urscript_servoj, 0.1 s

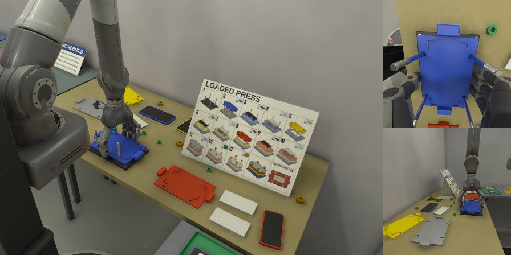R joints -6 42 -1 135 8 4 1, 402 27 36, -1 0 -100, 99 -11 -1, 113, tips 0 -71 176, 30 65 178, 0 65 178, -30 65 178. Torso joints 856. Base. Camera -333 -577 794, 75 31 -58, 43 -90 7
servoj([-0.0965, 0.7313, -0.0175, 2.3607, 0.1428, 0.0754, 0.0181])
rq_move(66)
set_thumb([0.000, -0.071, 0.176])
set_index([0.030, 0.065, 0.178])
set_middle([0.000, 0.065, 0.178])
set_ring([-0.030, 0.065, 0.178])
set_torso([0.856])
set_base([0.000, 0.000, 0.0000])

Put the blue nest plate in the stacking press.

servoj([-0.0962, 0.7352, -0.0171, 2.3572, 0.1416, 0.0781, 0.0171])
rq_move(91)
set_thumb([0.000, -0.055, 0.177])
set_index([0.030, 0.055, 0.178])
set_middle([0.000, 0.056, 0.178])
set_ring([-0.030, 0.056, 0.178])
set_base([0.000, 0.000, 0.0001])
